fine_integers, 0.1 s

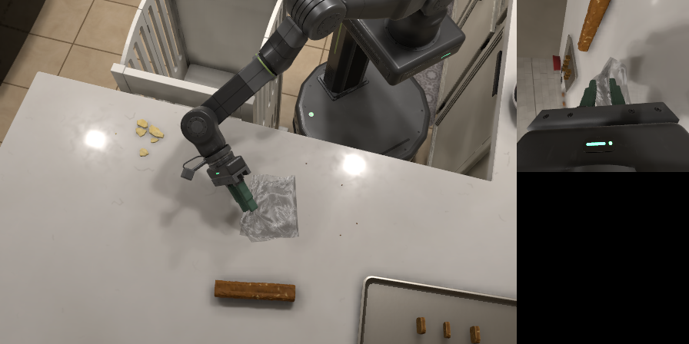R 332 -709 49, 87 7 -49, -44 -33 -83, 24. Camera 662 -863 1212, -32 17 -93, 50 87 -1
33247,-70943,4946,-18866,12708,-10325,2368

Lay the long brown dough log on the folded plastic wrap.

32318,-71244,6084,-19019,13378,-10763,2968
